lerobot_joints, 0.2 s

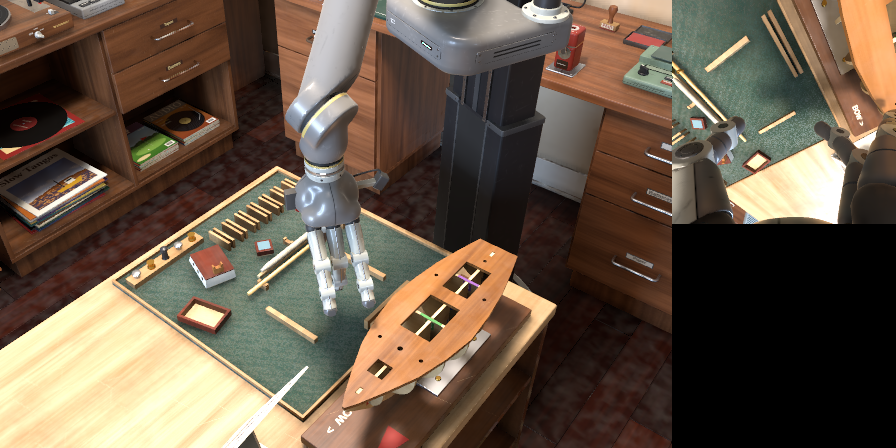R joints -39 47 -1 95 -8 43 -54, 511 361 989, 0 2 -100, 21 98 2, 95, tips 0 -66 176, 30 125 157, 0 53 178, -30 125 157. Torso joints 927. Base. Camera 888 1158 1806, -34 -69 -64, -89 46 -2
{"j1.pos": -38.7, "j2.pos": 47.0, "j3.pos": -1.4, "j4.pos": 95.4, "j5.pos": -7.8, "j6.pos": 43.2, "j7.pos": -53.9, "grip.pos": 63, "thumb_x.pos": 0.0, "thumb_y.pos": -65.8, "thumb_z.pos": 176.4, "index_x.pos": 30.3, "index_y.pos": 124.7, "index_z.pos": 157.0, "middle_x.pos": 0.0, "middle_y.pos": 52.7, "middle_z.pos": 178.3, "ring_x.pos": -30.3, "ring_y.pos": 124.5, "ring_z.pos": 156.6, "t1.pos": 927.2, "forward.pos": 0.0, "left.pos": 0.0, "turn_left.pos": 0.0}

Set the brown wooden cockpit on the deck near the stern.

{"j1.pos": -35.6, "j2.pos": 51.4, "j3.pos": -3.9, "j4.pos": 90.8, "j5.pos": -4.8, "j6.pos": 43.6, "j7.pos": -50.7, "grip.pos": 51, "thumb_x.pos": 0.0, "thumb_y.pos": -56.7, "thumb_z.pos": 176.4, "index_x.pos": 30.3, "index_y.pos": 124.9, "index_z.pos": 157.0, "middle_x.pos": 0.0, "middle_y.pos": 44.1, "middle_z.pos": 178.3, "ring_x.pos": -30.3, "ring_y.pos": 124.6, "ring_z.pos": 156.6, "t1.pos": 926.9, "forward.pos": 0.0, "left.pos": 0.0, "turn_left.pos": 0.0}
